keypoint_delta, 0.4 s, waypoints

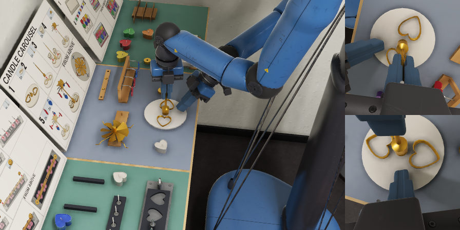R 63 1107 1155, -60 78 -19, -30 0 95, 0. L 10 1038 1141, 0 100 0, -99 0 -13, 6. Base. Camera 1954, 2 70 71, 100 -3 0

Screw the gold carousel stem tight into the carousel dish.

R500503500501500501501500501 L500500500513501518489500482 B500500500
